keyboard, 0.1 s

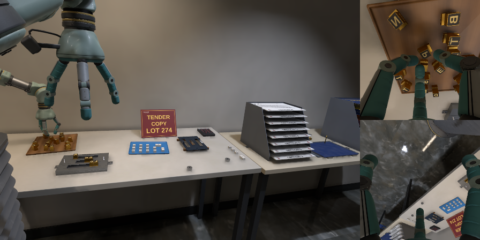R -203 108 443, 0 100 0, -43 0 90, 142, tips 0 -82 147, 71 41 147, -71 41 147. L -734 460 1113, 0 100 1, 69 0 73, 22, tips 0 34 147, 10 -6 146, -10 -6 146. Base. Camera 519, 2 29 96, 100 -6 0

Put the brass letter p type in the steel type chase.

L> f5 e1 x1
